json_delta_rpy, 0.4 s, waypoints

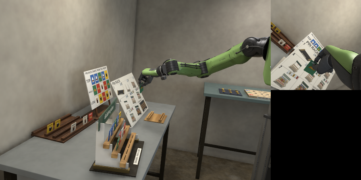R 455 -589 257, 1 -49 -87, 57 -71 41, 0, tips 20 48 121, 21 60 125, 5 35 76, -9 33 67. Base. Camera 1208 570 552, -50 -83 -23, -86 50 7

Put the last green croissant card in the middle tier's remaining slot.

{"arm": {"position": {"x": 1.3, "y": 1.6, "z": -0.2}, "thumb": {"thumb_x": 0.5, "thumb_y": 6.3, "thumb_z": -3.1}, "index": {"index_x": -0.2, "index_y": -6.8, "index_z": -2.0}, "middle": {"middle_x": 0.0, "middle_y": -0.7, "middle_z": 0.9}, "ring": {"ring_x": 0.2, "ring_y": -0.7, "ring_z": -0.6}}, "base": {"forward": 1.6, "left": 0.1, "turn_left": 12.3}}
